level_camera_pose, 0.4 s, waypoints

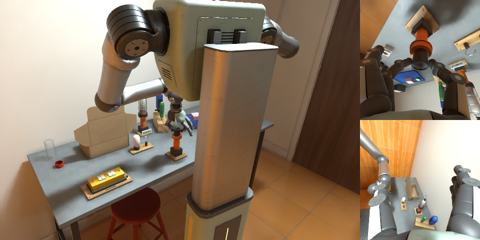R 88 96 1324, -93 14 -33, -35 -34 87, 126, tips 0 -75 145, 23 74 147, 0 74 147, -23 74 147. L 14 601 1135, 7 94 35, -99 2 15, 31, tips 0 26 144, 23 -77 145, 0 -23 146, -23 -77 145. Camera 1518, 2 43 90, 100 -5 0
R522524581407514467465466587126t500500500i500500500m500500500r500500500 L503650534507594535401502515031t500500500i500500500m500500500r500500500

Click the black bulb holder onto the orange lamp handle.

L497638532506594534401502511059t500514500i500480489m500486500r500480489
